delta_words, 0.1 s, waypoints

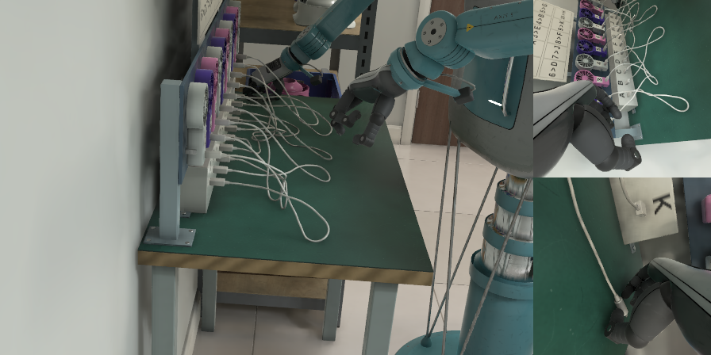R 23 605 1960, -12 87 47, -97 0 -24, 11, tips 18 28 106, 17 65 107, 6 44 74. L 146 404 1123, -43 87 -24, 48 -1 -88, 18, tips 17 -24 106, 17 -70 108, 7 -44 75. Base. Camera 605, 2 39 92, 100 -6 0

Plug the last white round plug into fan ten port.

R right 1 down 2 tipaway 0 close 3t500503500i501496500m500500500 L up 1 away 1 tipaway 0 close 1t500500500i500500500m500500500 B500500500
